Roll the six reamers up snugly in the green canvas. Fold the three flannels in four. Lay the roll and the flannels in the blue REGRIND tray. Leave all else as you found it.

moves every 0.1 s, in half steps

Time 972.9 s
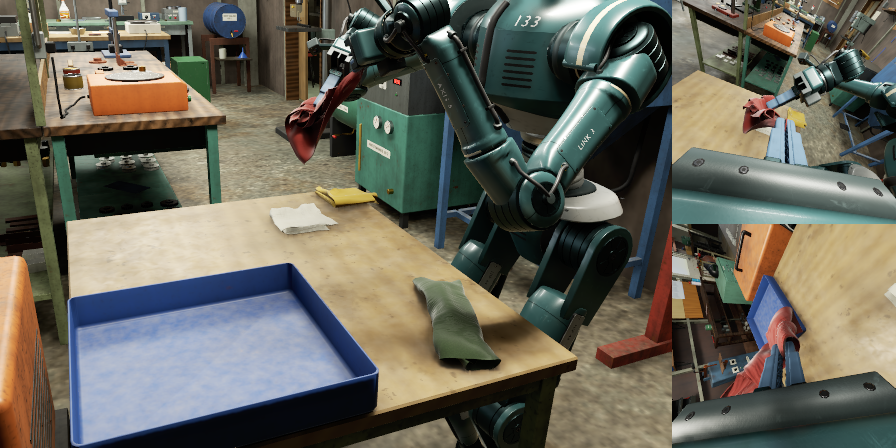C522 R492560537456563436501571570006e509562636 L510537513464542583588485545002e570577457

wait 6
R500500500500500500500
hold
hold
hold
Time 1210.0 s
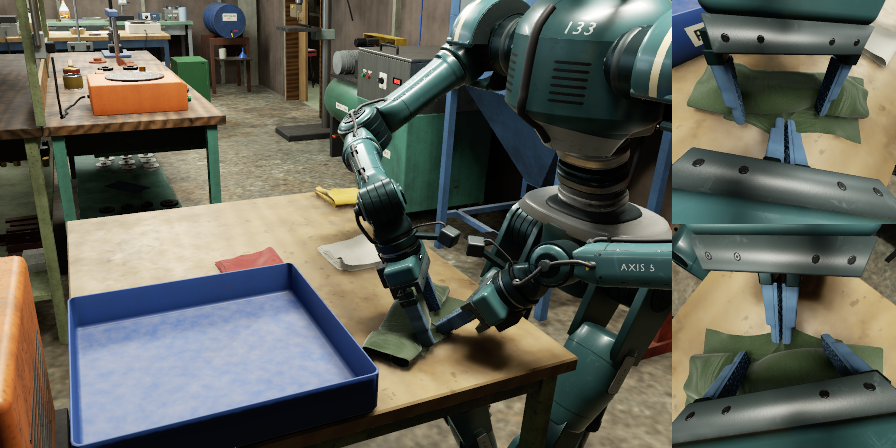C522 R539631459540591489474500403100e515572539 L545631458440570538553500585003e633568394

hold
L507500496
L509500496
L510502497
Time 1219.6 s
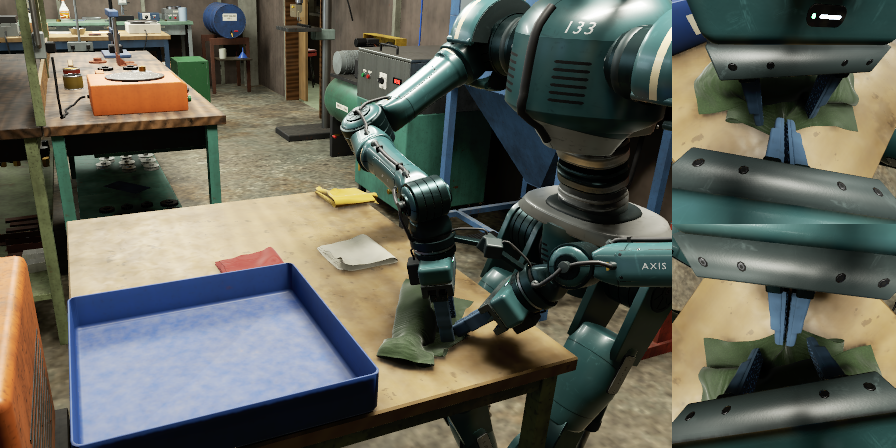C522 R546631459523597495478500402062e516570534 L551631457440570538553500585003e638565393

hold
R498500501
R496500502
R496500502
R494500501
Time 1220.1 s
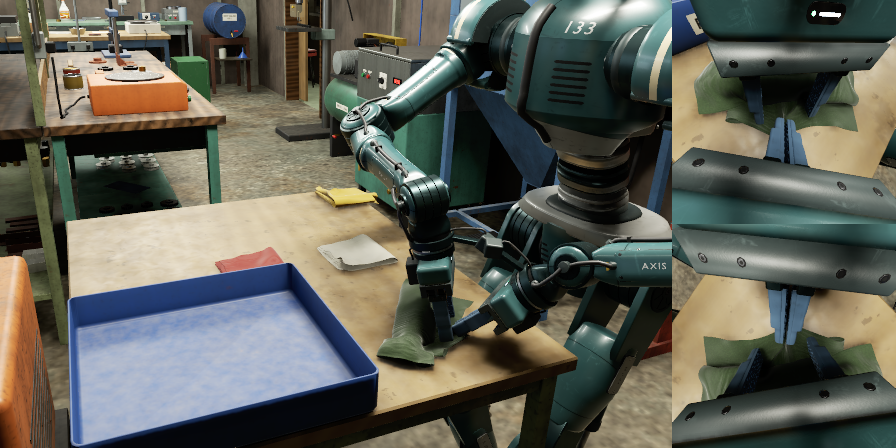C522 R546631459523597495478500402062e516570534 L551631457440570538553500585003e638565393

R494500501
R494500501
R494500501
R494502501
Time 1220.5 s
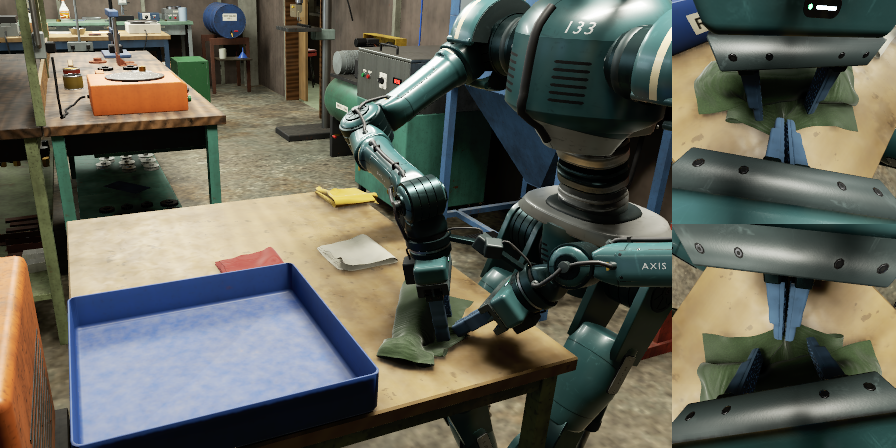C522 R544631460523597495478500402062e516570535 L551631457440570538553500585003e638565393

R494502501
R495500503
R495500503
R494500501
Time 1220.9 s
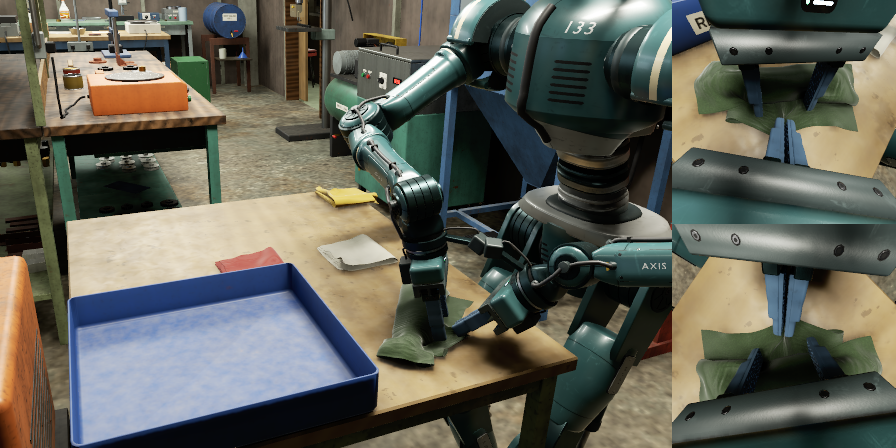C522 R543631460523597495478500402062e515570535 L551631457440570538553500585003e638565393

R494500501
R494500501
R492500502
hold
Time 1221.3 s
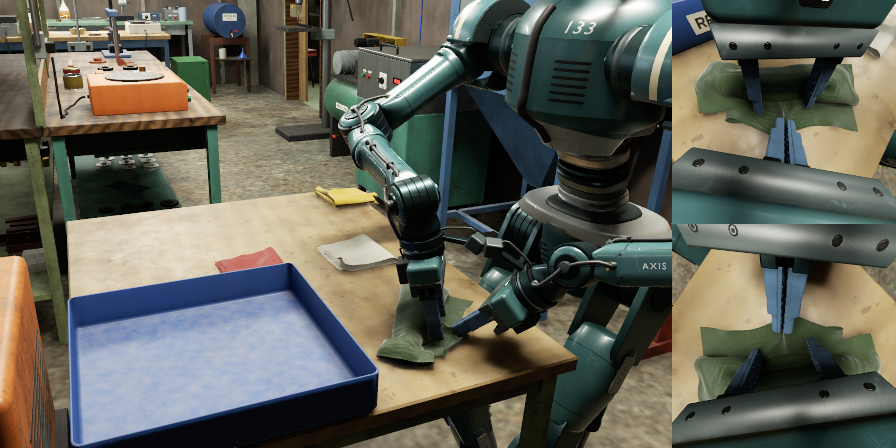C522 R542631460523597495478500402062e515570536 L551631457440570538553500585003e638565393

R494500501
hold
hold
hold
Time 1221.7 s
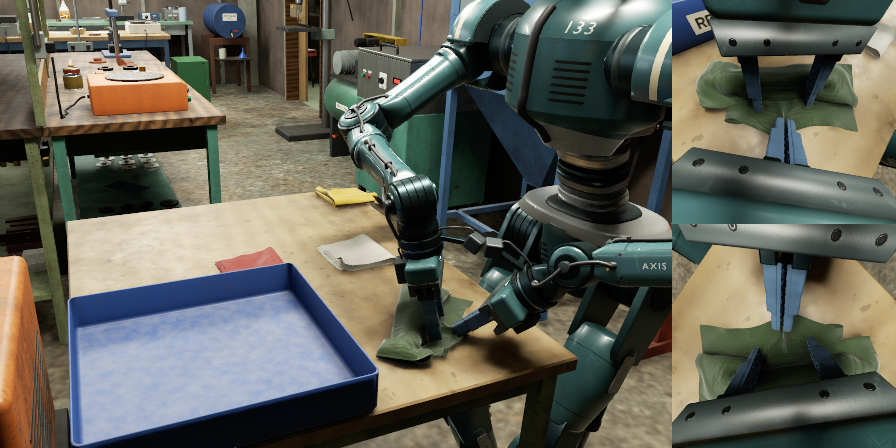C522 R541631460524597495478500402062e515570536 L551631457440570538553500585003e638565393

hold
hold
hold
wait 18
R494500501
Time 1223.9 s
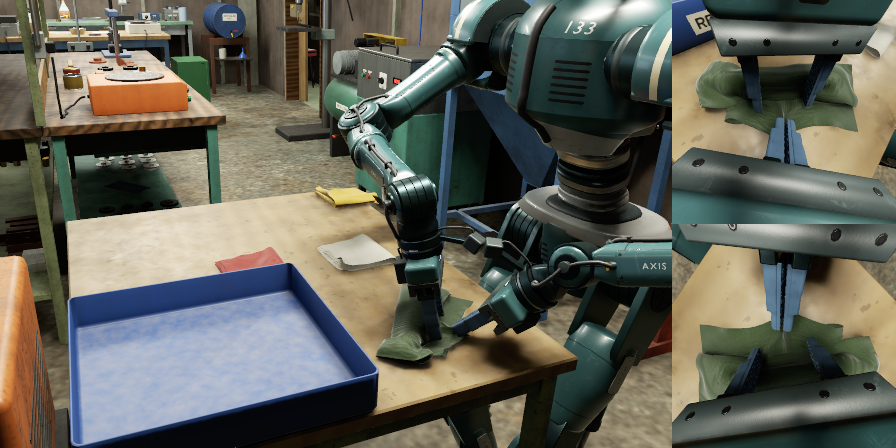C522 R541631460524597495478500402062e515570536 L551631457440570538553500585003e638565393

hold
R492502502
R492502502
R490502503
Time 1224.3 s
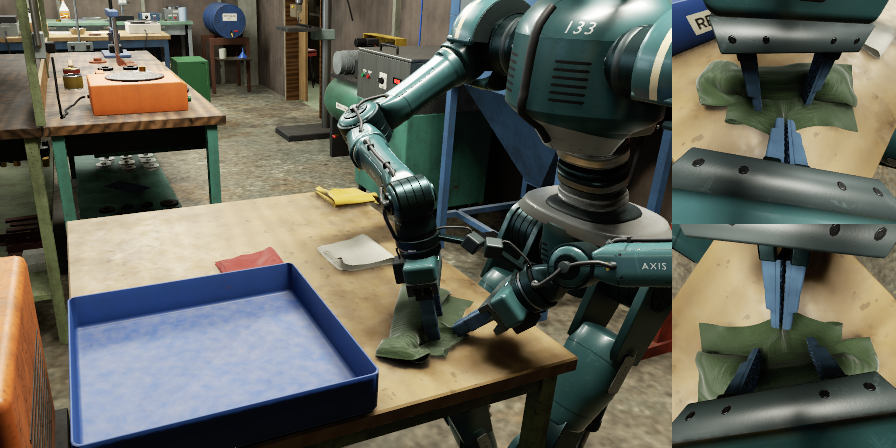C522 R541631460524597495478500402062e515570536 L551631457440570538553500585003e638565393

hold
R490502503
R492500502
R490500503
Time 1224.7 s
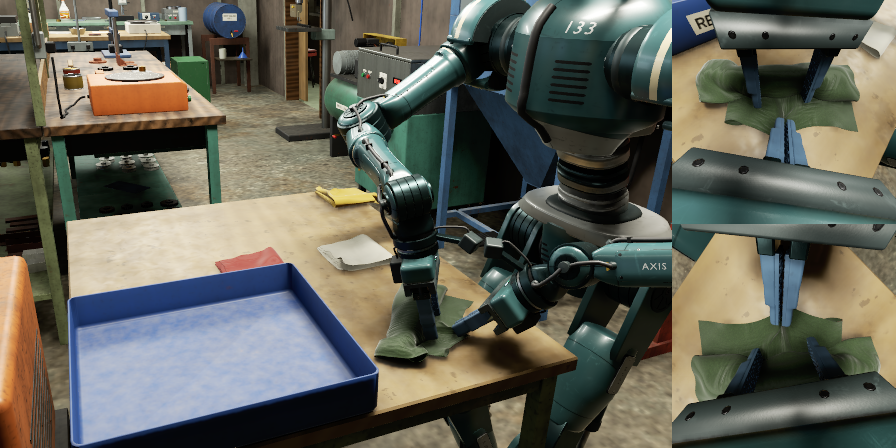C522 R540631461524597495478500402062e514569536 L551631457440570538553500585003e638565393

R490502503
R492502502
R492502502
hold
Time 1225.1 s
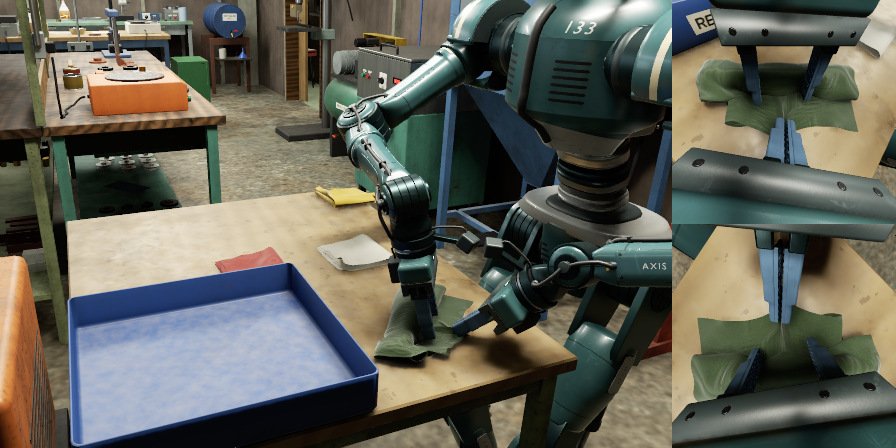C522 R539631461524597495478500402062e514569537 L551631457440570538553500585003e638565393

hold
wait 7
R494500501
R492500502
R490502503
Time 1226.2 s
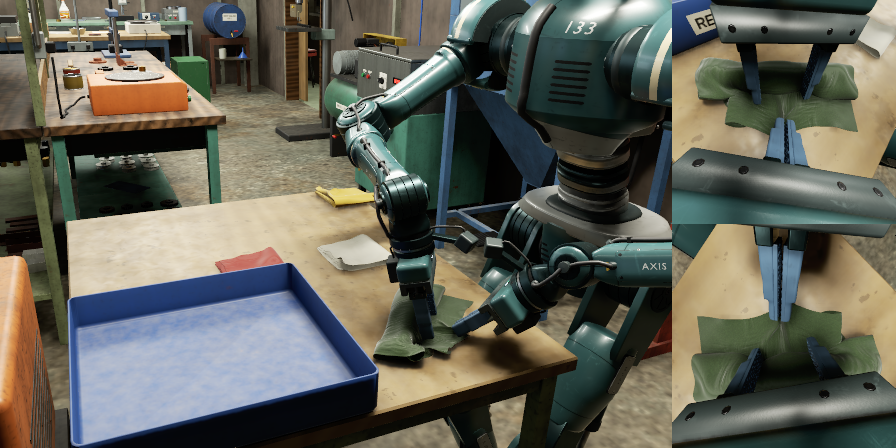C522 R538631461524597495478500402062e514569537 L551631457440570538553500585003e638565393

R492502502
R492502502
R490502503
R490502503
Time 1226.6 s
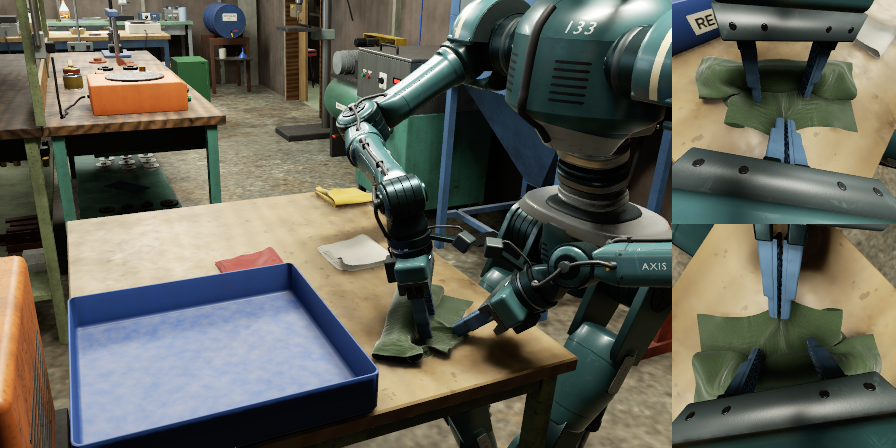C522 R538631461524597495478500402062e514569537 L551631457440570538553500585003e638565393

R489502501
R489502501
R490502503
R490502503
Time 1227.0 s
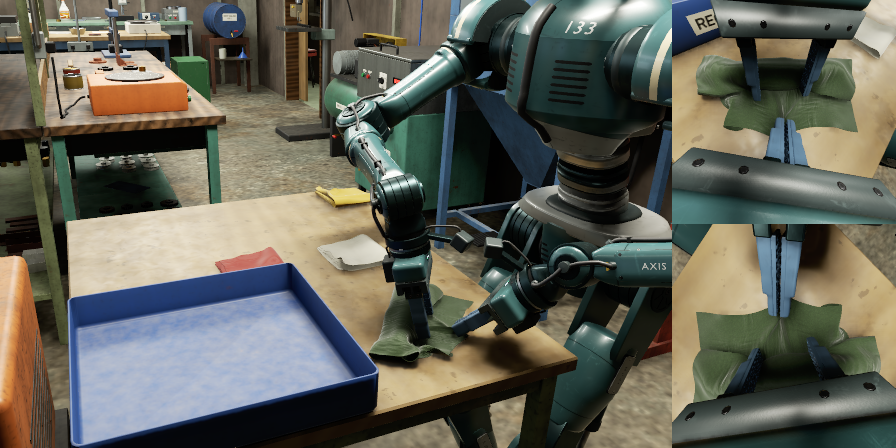C522 R537631461524597495478500402062e514569538 L551631457440570538553500585003e638565393

R488502504
hold
R489502501
hold
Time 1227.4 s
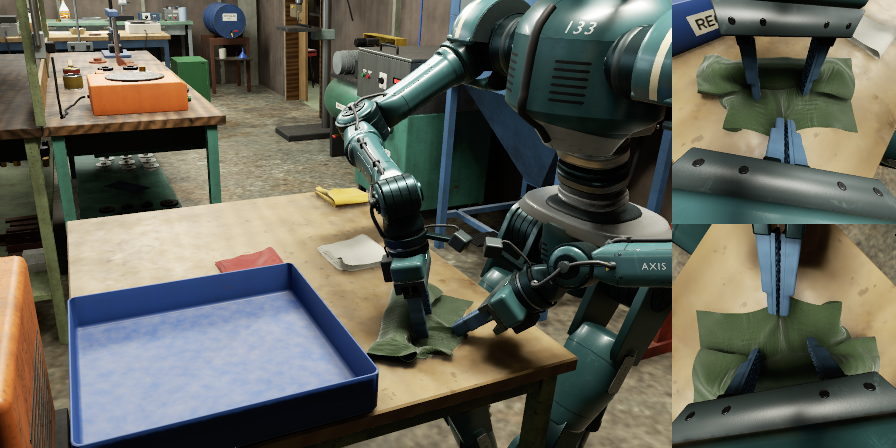C522 R536631461524597495478500402062e514569538 L551631457440570538553500585003e638565393

R490504503
hold
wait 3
L500500500500500500500
hold
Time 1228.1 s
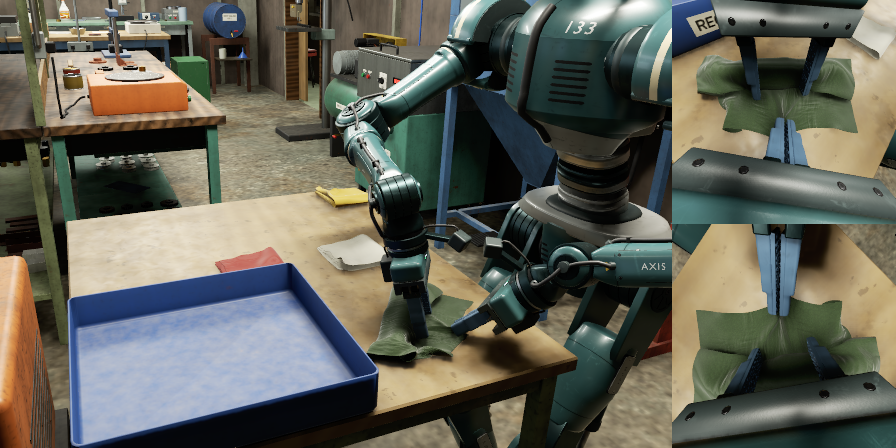C522 R536631461524597495478500402062e514569538 L550631457439570538553500585003e638566393

hold
hold
L502502499499500498539
R494502501 L504502498
hold
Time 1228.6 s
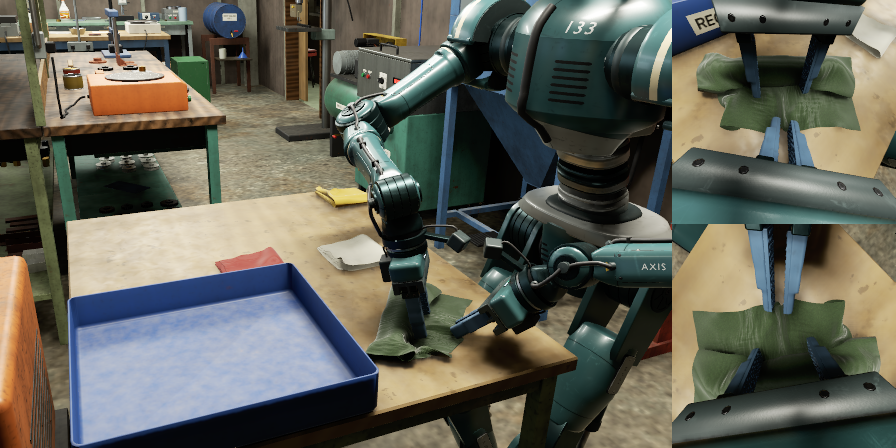C522 R536631462524597495478500402062e513569538 L551631457440570537553500585012e638566393

hold
L500500500
hold
R498502501500500500500
R500500500
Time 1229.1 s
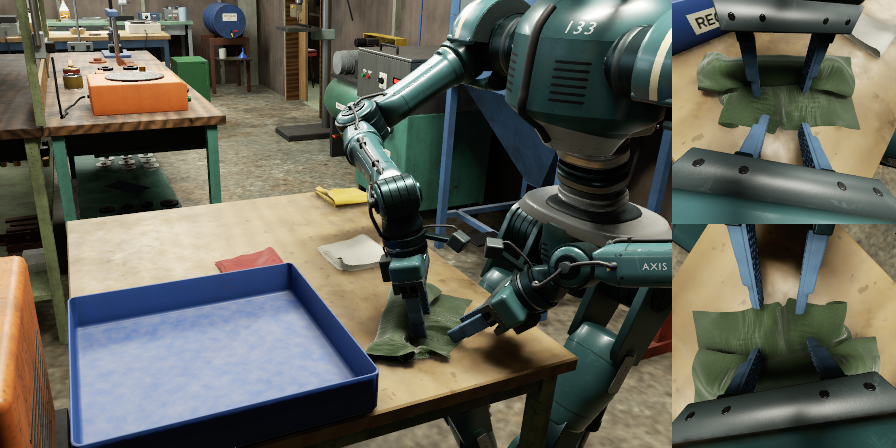C522 R536631462524597495478500402062e513569538 L551631457440570537553500585042e638565393

hold
R502500499
L498502501
R504498498
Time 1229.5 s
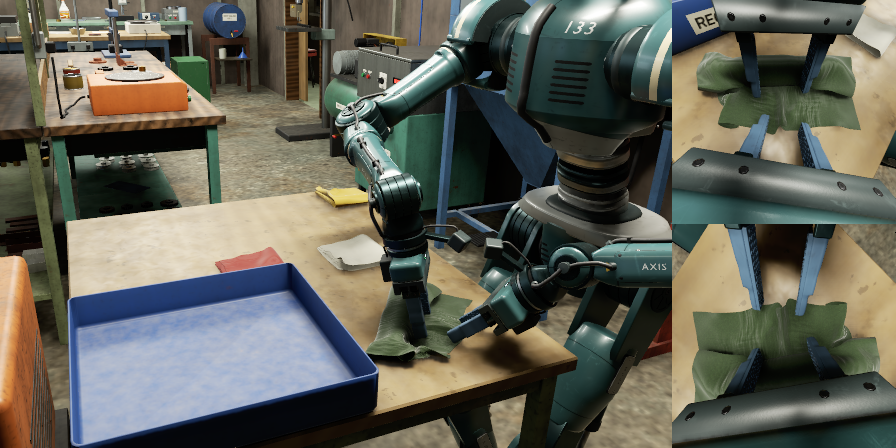C522 R536631461524597495478500402062e514569538 L551631457440570537553500585042e638566393

R504498500
R504498500
hold
hold
R502500499500500500508 L500500500500500500528
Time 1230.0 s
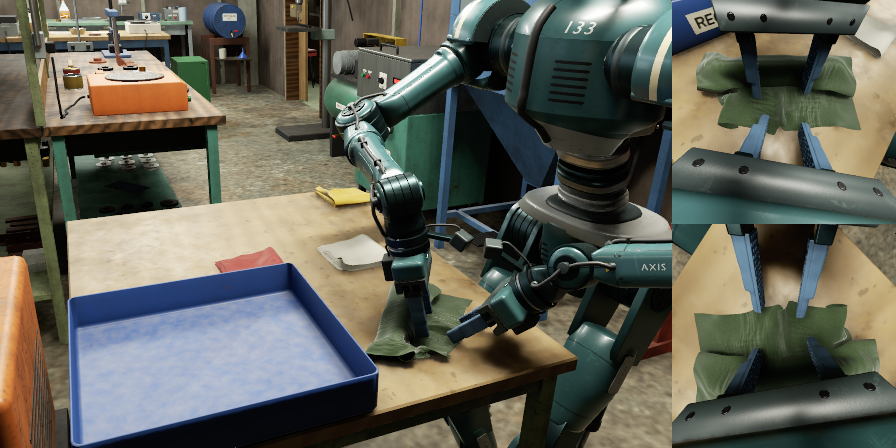C522 R537631461524597495478500402062e514569538 L551631457440570537553500585042e638566393

R502496499 L500498500
R502492499 L500494500
R502482499 L497486499
R504472500 L497478499
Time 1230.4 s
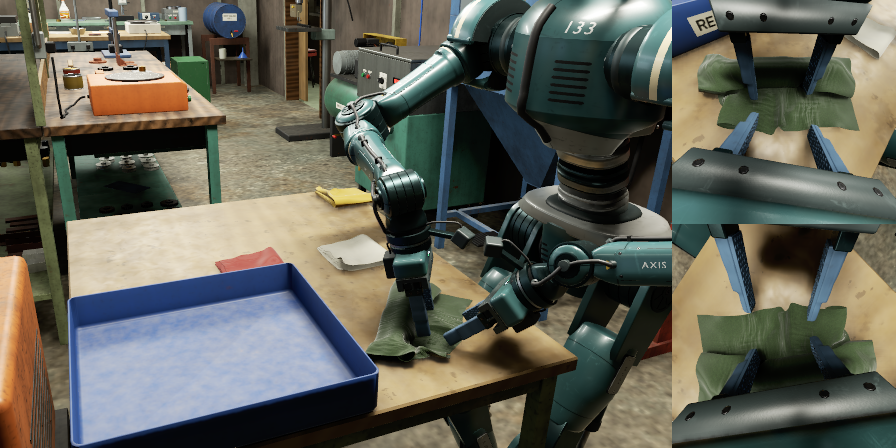C522 R537629461524597495478500402070e513568537 L550630457440570538553500585070e638565393

R504466500502506499500 L497472499496502500500
R504466503502512499500 L496472496490506498500
R500474509505520502500 L494476492485510496500
R496484513506528504500 L492482488480514496500
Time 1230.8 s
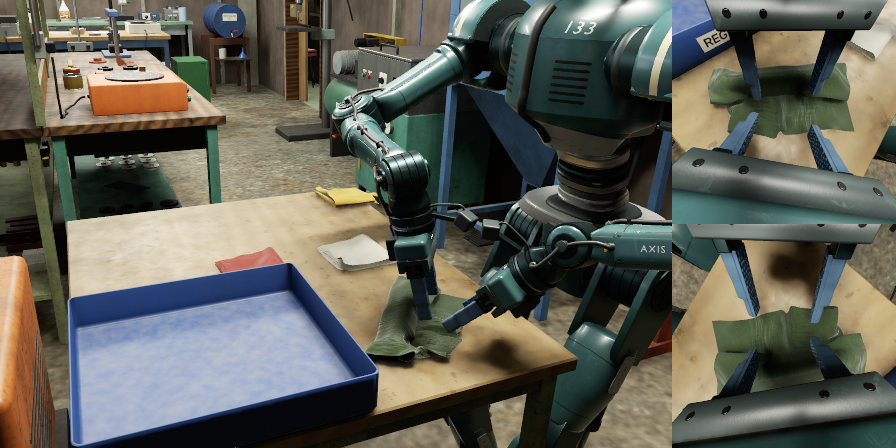C522 R538622462523597495470502405070e512566538 L550624456442574535556505583070e636562391

R492490515506532504500 L489488487476516496500
R491494518508534503500 L489490487473516496500
R491494518508536503500 L488490486471516496500
R491494518509536504500 L488488486471516496500
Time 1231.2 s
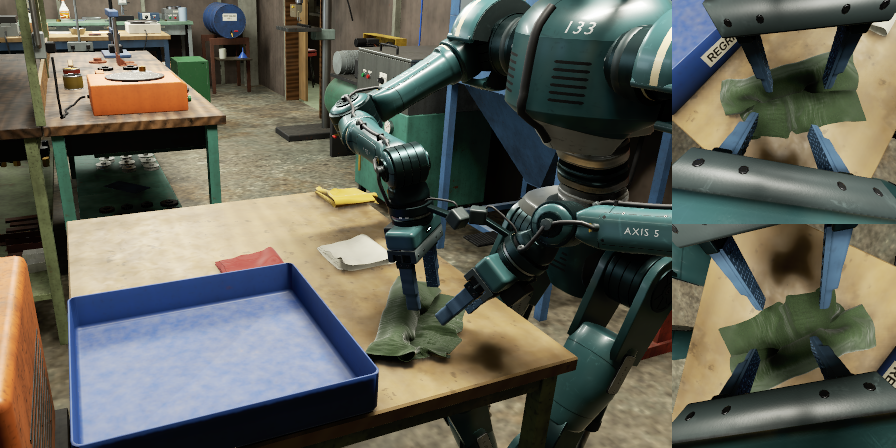C522 R536620466519598494447506416070e510566542 L547622453448581527566518573070e631560390

R491494518509536504500 L489488487473516496500
R490494516508536503500 L488490486473516496500
R490496516506536504500 L487490487474518497500
R493496517506534504500 L487492488475520495500
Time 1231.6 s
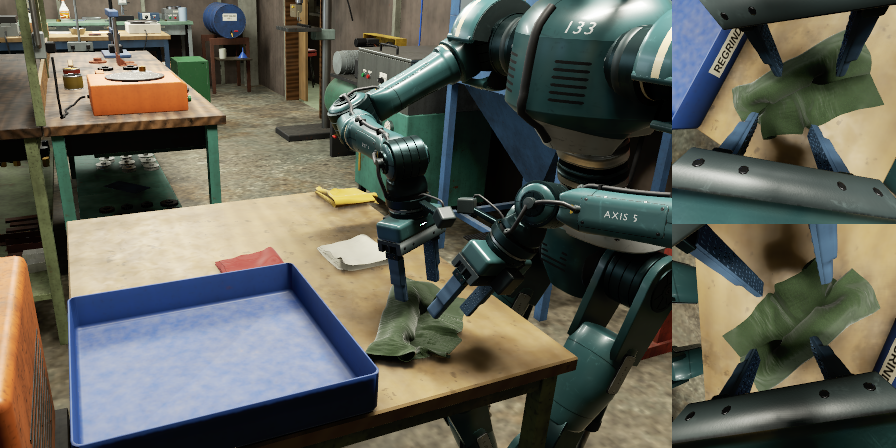C522 R534619469515599495426508433070e510566544 L545620450453587517575529559070e624560390

R495496516504534504500 L485494492480522492500
R496498515503536505500e496498513 L480496492484526490500
R497500513501536506500 L477500494487528487500
R497500513499536507500 L476500496488530486500
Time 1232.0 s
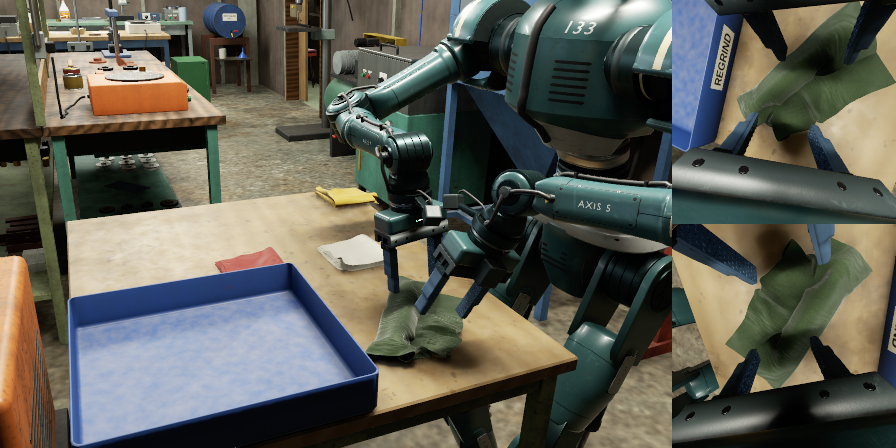C522 R533619472510599494411506455070e509566548 L541619448463592513587530540070e615558390

R498500514499536507500 L477500498488532486500
R498500514501536506500 L477500498488532486500
R497500513501536506500 L477500498489532487500
R497500513499536507500 L475500499491532487500
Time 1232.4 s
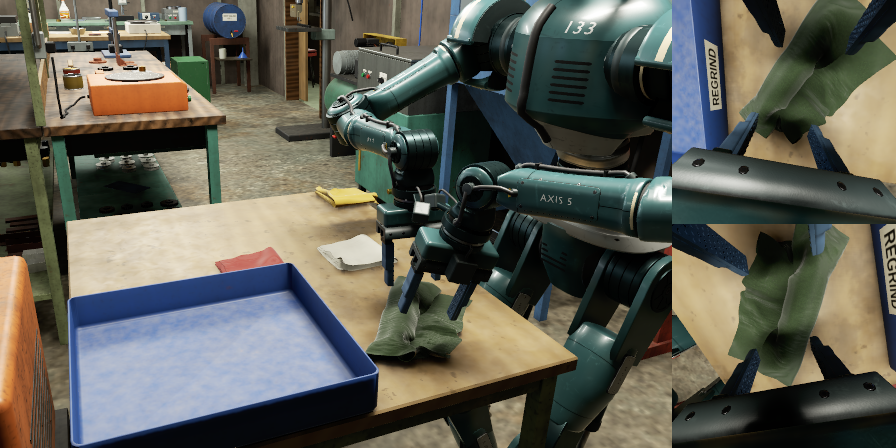C522 R532619475503600492402502481070e509568551 L536619448475596513596523516070e605556392

R498502510498536505500 L475500504490532485500
R496502506499534503500 L475502508489530483500
R496502500500534500500 L473506513491530482500
R496504496500532500500 L471506519494530483500
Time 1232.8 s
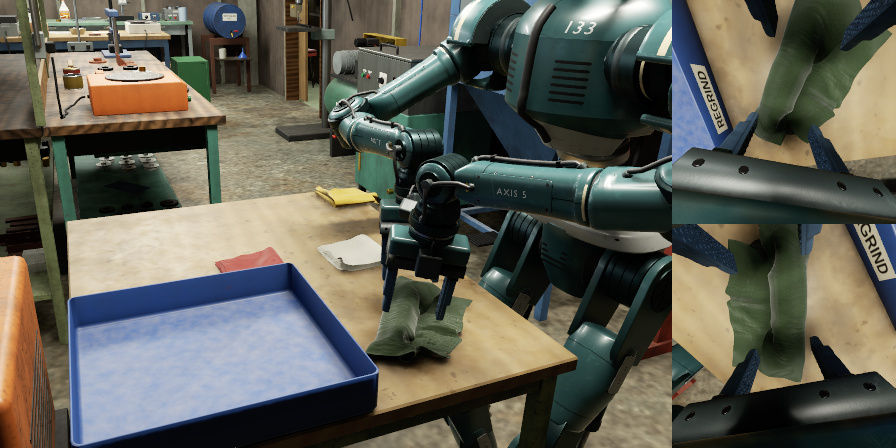C522 R532619477498600491400499507070e510570552 L530619449490599511599511492070e593554397

R496504496500526500500 L475506522496526484500
R496504496499522498500 L480504519496520487500
R496502496499514498500 L487504513496512491500
R498502496500508500500 L495502507498506496500
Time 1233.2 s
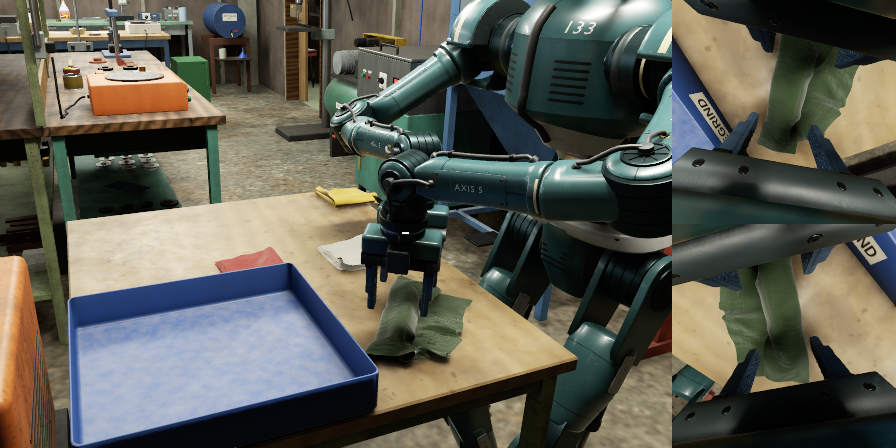C522 R531620476498600491403500523070e511572552 L526621453502600509597500477070e583554403

L498502501
L499500498500500500500
hold
hold
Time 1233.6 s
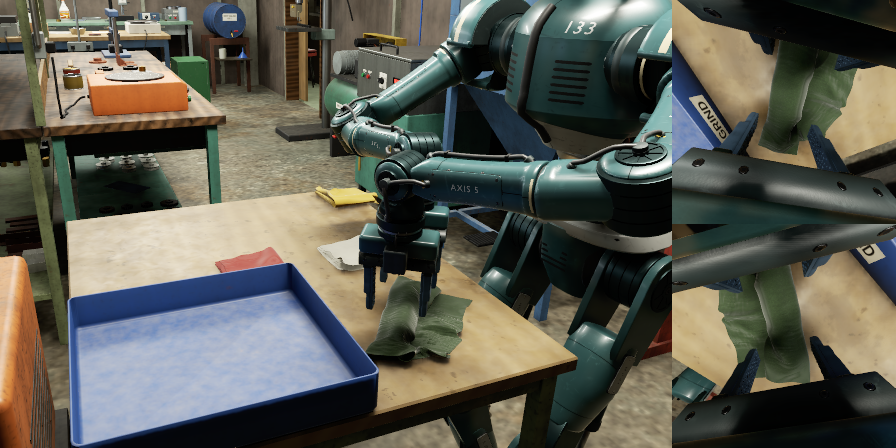C522 R531620475498600492403500525070e511572551 L526621453502600508597500476070e582554404

R504500500500500500493 L503500496500500500493
R510500502 L505500493e504492494
R521500501500500500493 L509500487500500500493
R529502499500500500493 L513500482
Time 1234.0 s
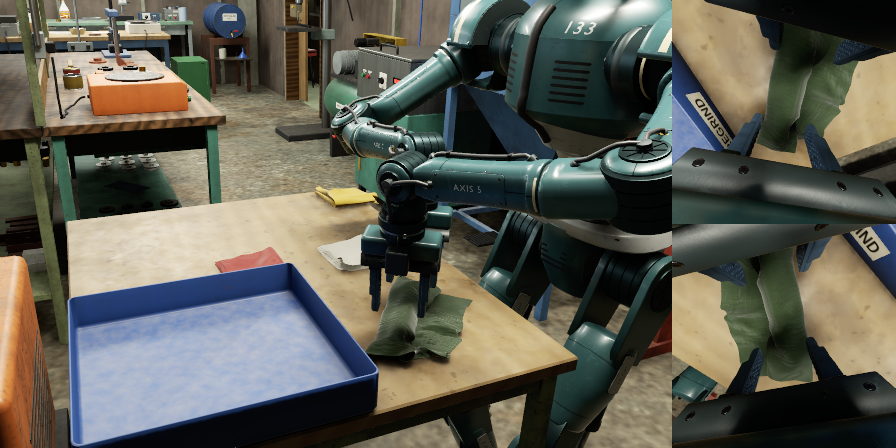C522 R533620476498600492403500525060e512573551 L527621451502600508597500476058e583553402

R533502499500498500493 L518502478500500500493
R533502499500498500493 L517502476
R531502500500500500493 L517502476500500500493
R534502501499500498493 L517500476
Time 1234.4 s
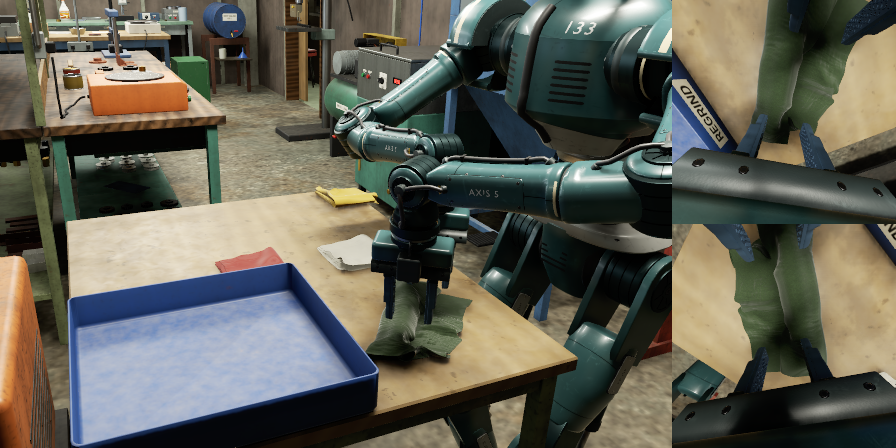C522 R540620476498600492403500524046e513575549 L530621447502600508597500476043e588553399

R536502500499500498493 L517500476500500500493
R533504499500500500493 L516502479
R529508499500500500493e505504488 L516508479500500500493
R525514501500500500493 L516514479
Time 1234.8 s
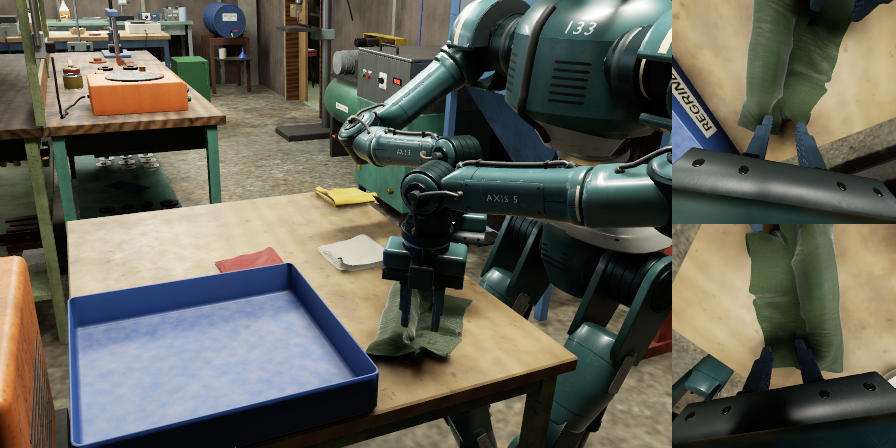C522 R547621476498600491403500524032e515577547 L534622442502600509597500476029e593552396

R519522502500500500493 L513522482500500500493
R515528504500500500493 L511528486
R508526503500500500493 L508528489500500500493
R504522500500500500493 L504524494
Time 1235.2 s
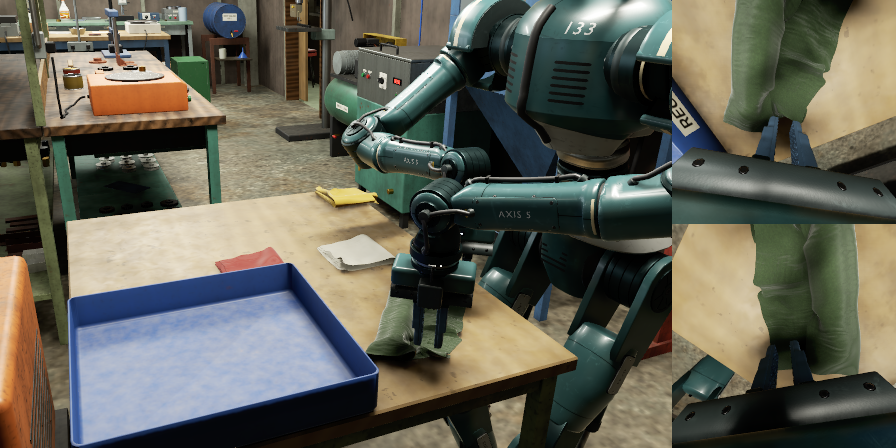C522 R550627476498600491403500524018e517579547 L536627439502600509597500476015e596554395

R502518499500500500493 L501520497500500500494
R501516502500500500494 L500518500
R501514502500500500496 L498516501500500500497
R500514500500500500497 L499514503
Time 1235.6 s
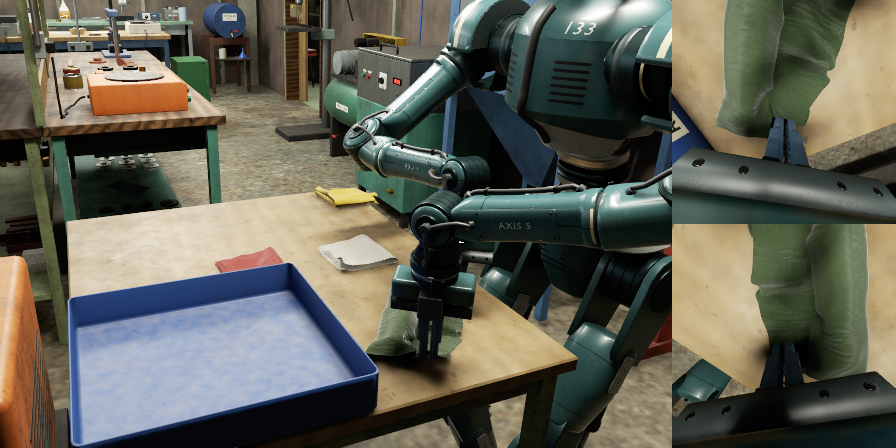C522 R550630476498600491403500524004e518580547 L536631438502600509597500476001e596556396

R499510498 L500512500
R500506500 L502508499
R500502500
hold
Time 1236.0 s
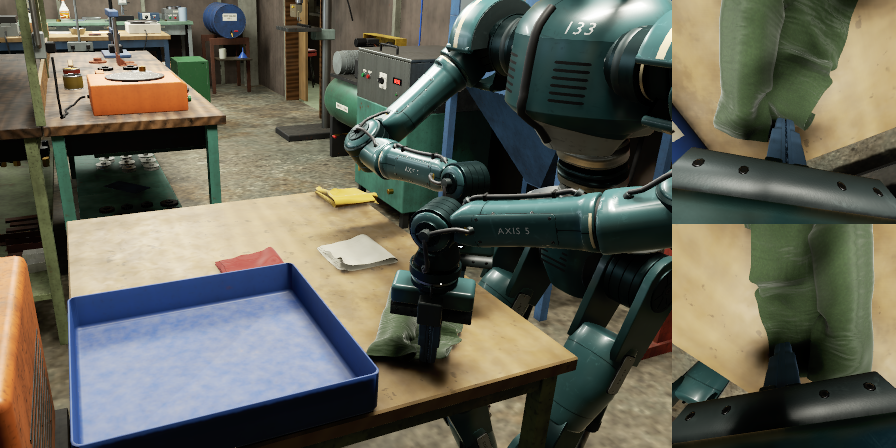C522 R550632476498600491403500524000e518581547 L537632438502600509597500476001e596557396

hold
L500502500
R500502500
R500504500 L500502500
R500504500 L500502500
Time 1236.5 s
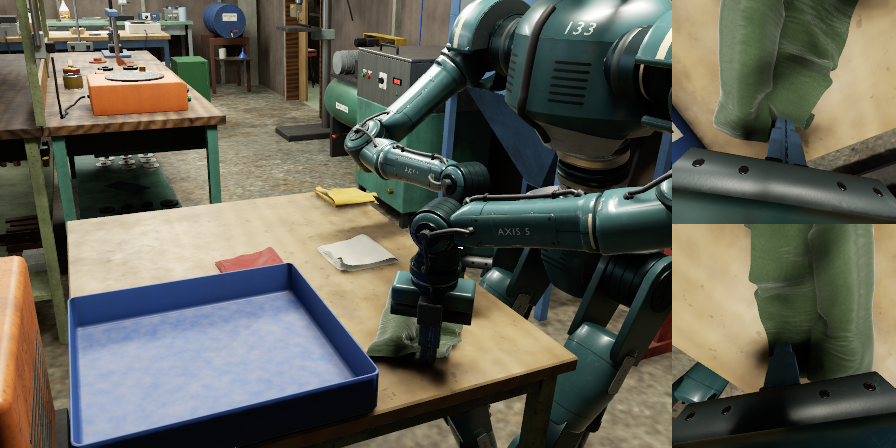C522 R550632476498600491403500524000e518581547 L537633438502600509597500476001e596557396

hold
R500502500
hold
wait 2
L500502500
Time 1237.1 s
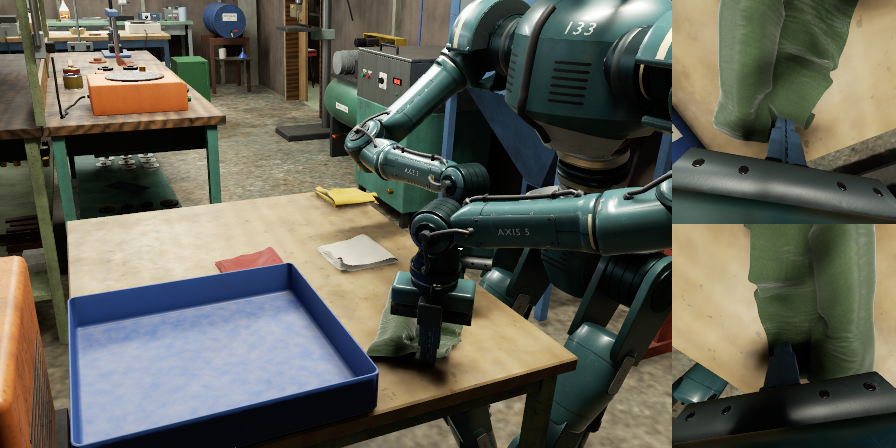C522 R550632476498600491403500524000e519581548 L537633438502600509597500476001e596557396

R500502500 L499502498
L498502496
R501504502 L498502492
R502504504 L499502489
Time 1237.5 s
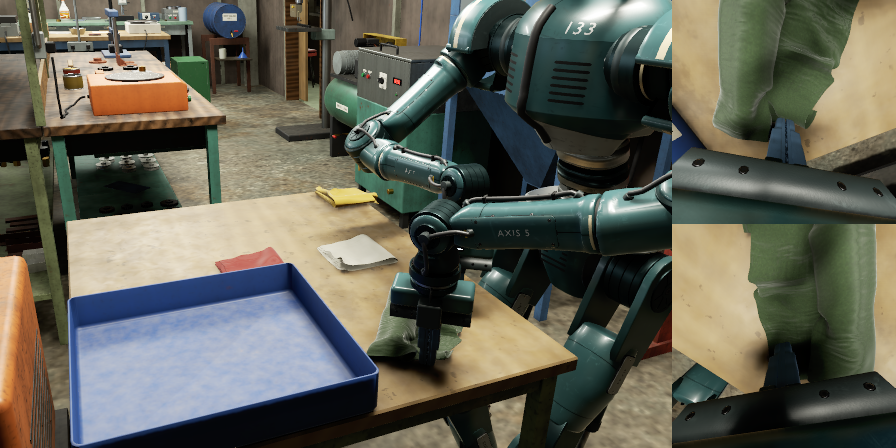C522 R550633476498600491403500524000e519581548 L536633438502600509597500476001e596557396

R501506506 L499502489
L499504489
R501504506 L499504489
L498502487
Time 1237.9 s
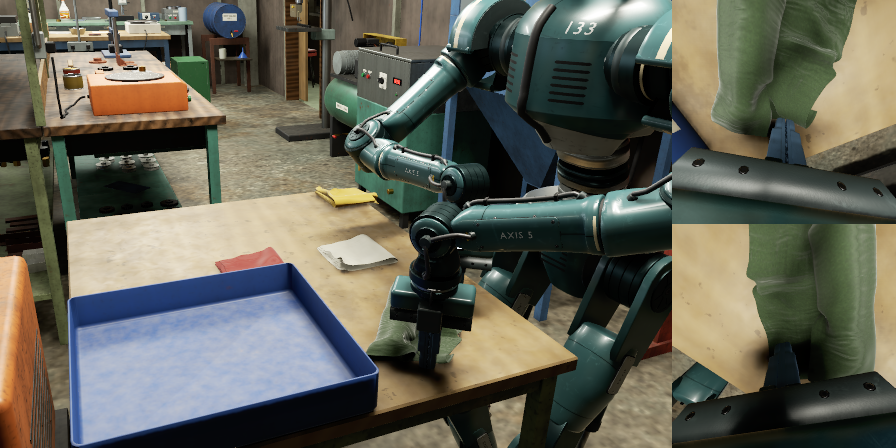C522 R551633477498600491403500524000e518581548 L536633436502600509597500476001e597557396

R500504504 L498504487
R501504506 L498504487
L498504487
R503504505 L498502487
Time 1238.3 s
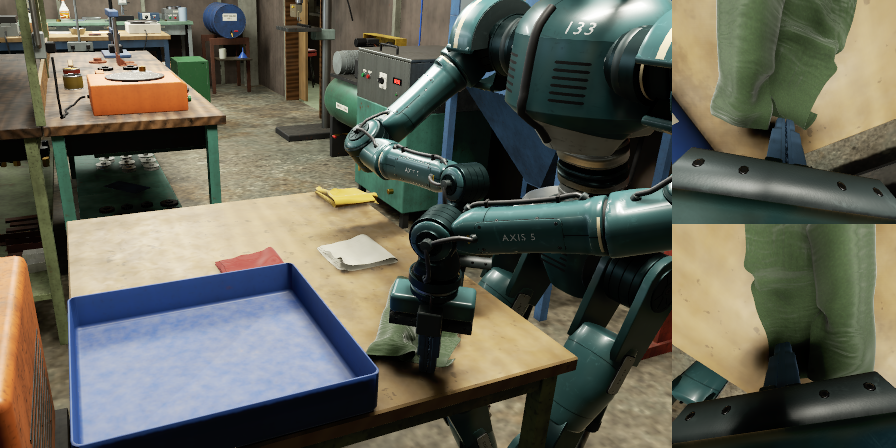C522 R551633478498600491403500524000e518581549 L536633433502600509597500476001e597557395

L498502487
R500504504 L499504489
R500504504
L500504496
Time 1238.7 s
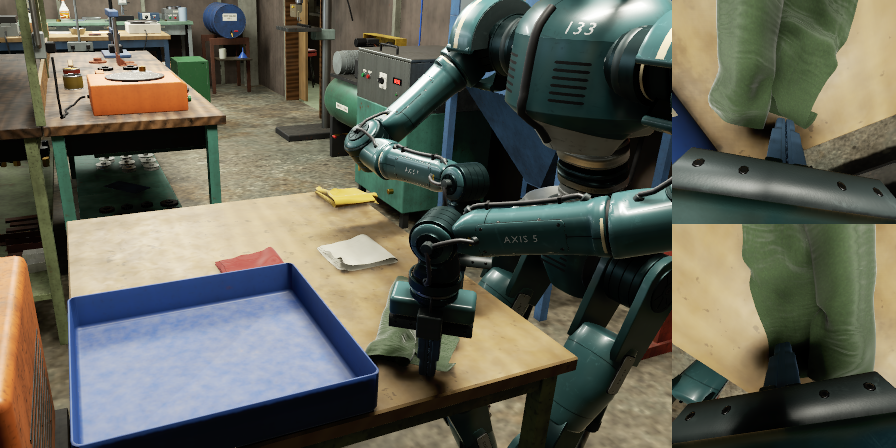C522 R551633478498600491403500524000e518581549 L536633432502600509597500476000e598556395

hold
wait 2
R501502502502500499540 L501500497497500499540
R501496502502500499540 L501496497497500499540
R500488500500500500540 L500486500500500500540
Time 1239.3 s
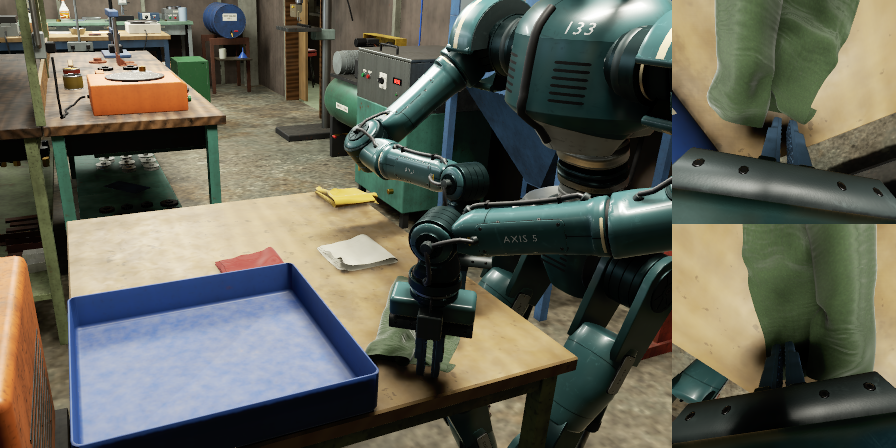C522 R551632478498600492403500524010e518581549 L536633431502600508597500476014e598556395

R499478498500500500540 L498476501500500500540
R493474499500500500540 L496472506500500500540
R485470496500500500540 L496470513500500500540
R478468496500500500535 L492466524
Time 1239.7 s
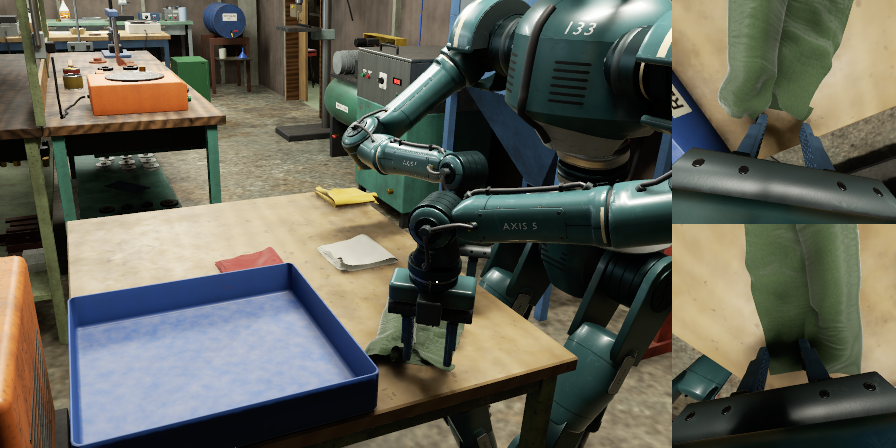C522 R549627478498600492403500524046e517579549 L535628432502600508597500476050e597554394

R472468494 L488466530
R466474495 L487472536
R463480494 L485478537
R460488496 L483488542
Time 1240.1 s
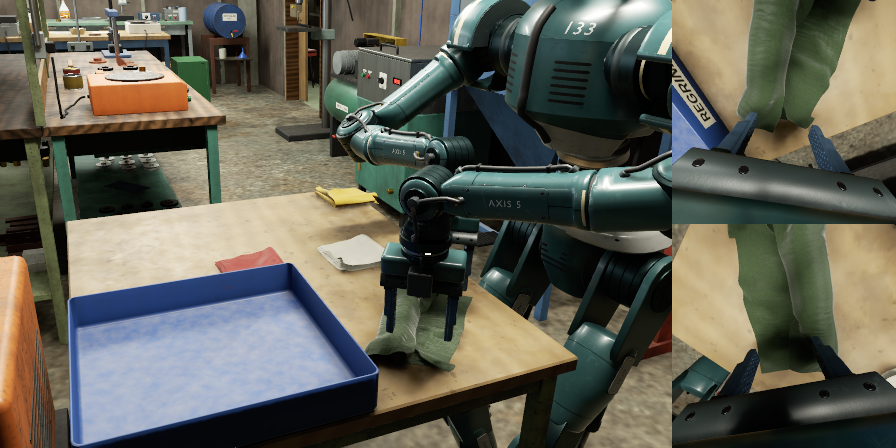C522 R543621477498600492403500524072e514576549 L532621439502600508597500476072e593553396

R458496496 L480498546
R457502499 L479504547
R459504498 L481506543
R465510497 L485512537
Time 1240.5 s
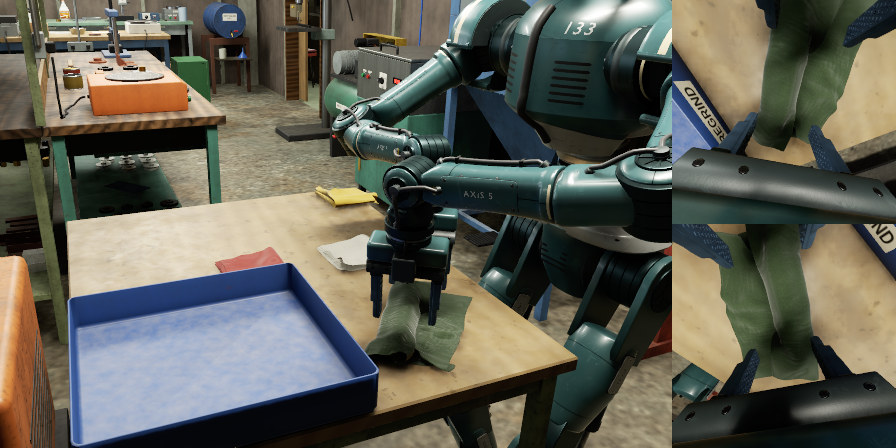C522 R534621476498600492403500524072e512574551 L528621449503600508597499476072e586555401

R475516499 L488520529e479506520
R487524500 L494524514
R496528500 L497526504
R500526500 L500526500
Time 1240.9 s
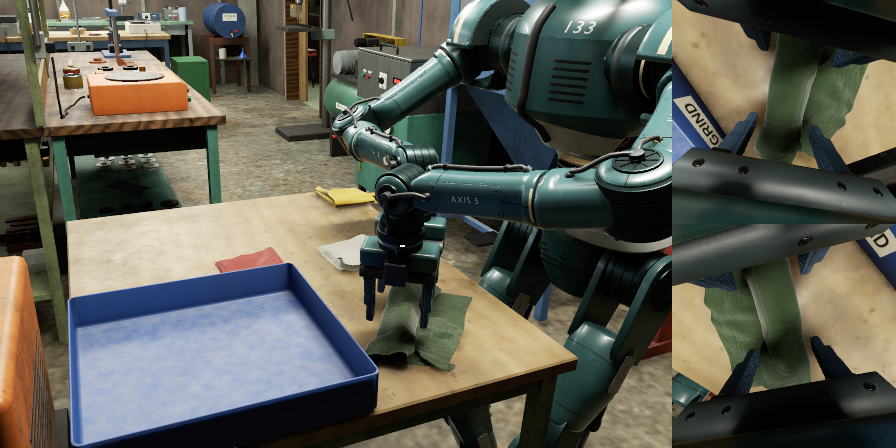C522 R530626476498600492403500524072e512574553 L526626452503600508597499476072e583556404

R502522499 L500524500
R502522499 L500522500
R500520500 L500520500
R500514500 L500514500
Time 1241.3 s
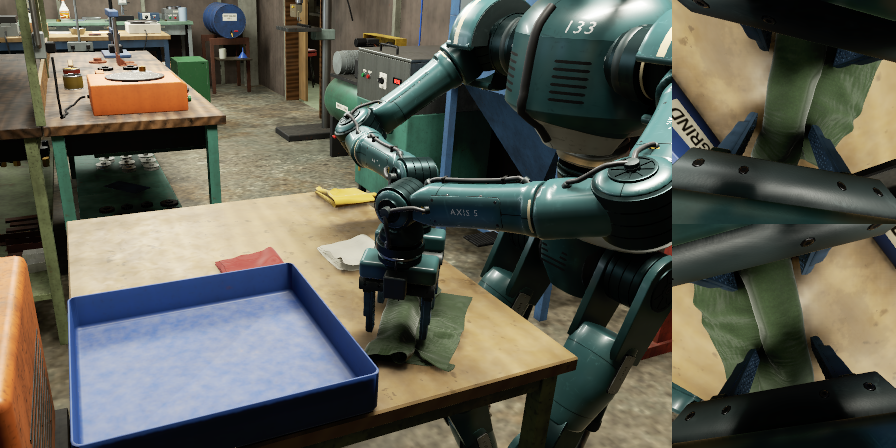C522 R530630476498600492403500524072e514576553 L526631452503600508597499476072e583559405

R500508500 L500508500
R500504500 L500504500
hold
hold
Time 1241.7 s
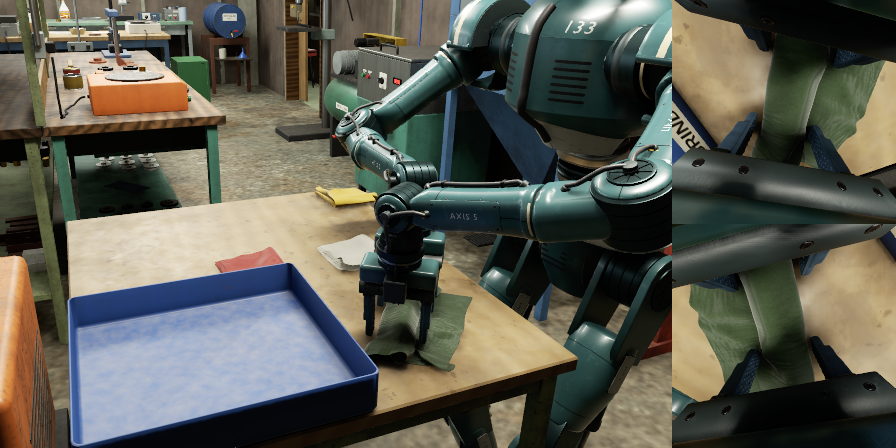C522 R530631476498600491403500524072e514576553 L526632452503600508597499476072e583559406

hold
R500500500500500500495 L500500500500500500495
hold
R500500500500500500495 L498498501
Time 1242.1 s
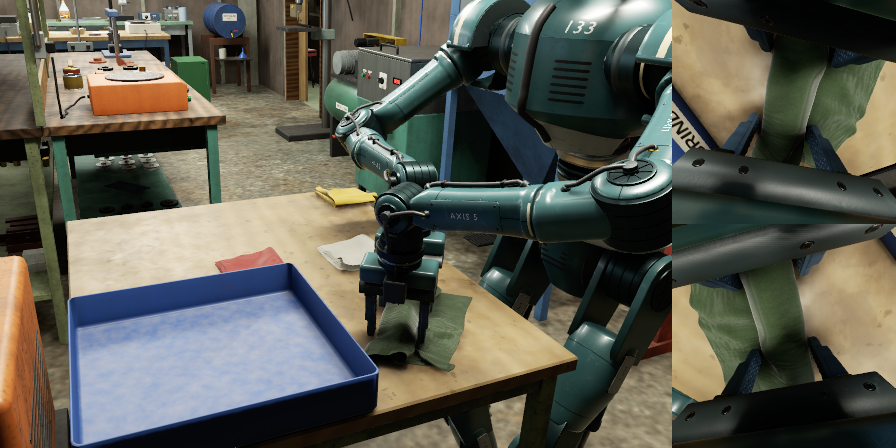C522 R530631476498600491403500524063e514576553 L526632452503600508597499476067e583559406

L498498501500500500495
R500500500500500500495
L500500500500500500495
R500500500500500500495
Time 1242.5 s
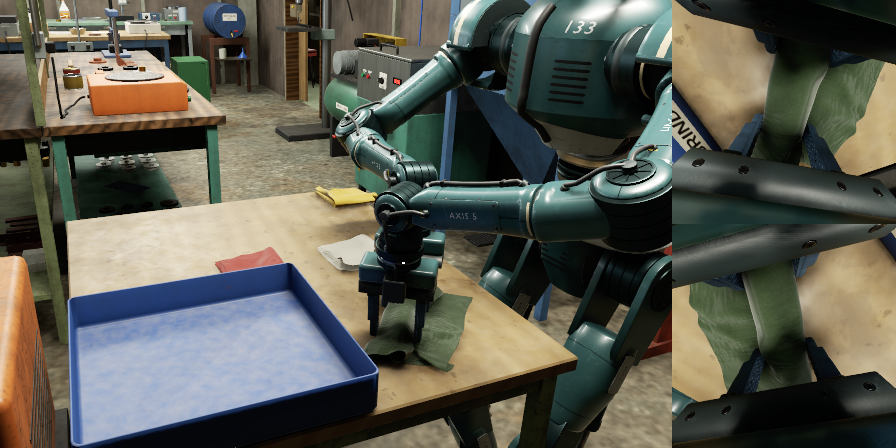C522 R530631476498600492403500524054e514576553 L526632453503600508597499476057e583559406

L500500500500500500495
R500500500500500500495
L500500500500500500495
R500500500500500500495
